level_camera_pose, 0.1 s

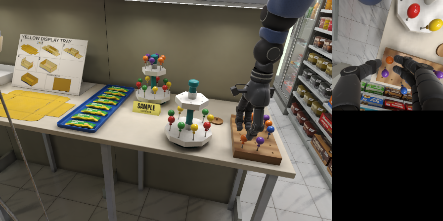R 293 385 621, 0 100 0, -2 0 100, 30, tips 0 -27 177, 15 25 178, -15 25 178. Base. Camera 464, 2 46 89, 100 -5 0
R573596405500600500498500600030t500500500i500500500m500500500 B500500500

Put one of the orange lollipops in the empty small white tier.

R573597405500600500498500600030
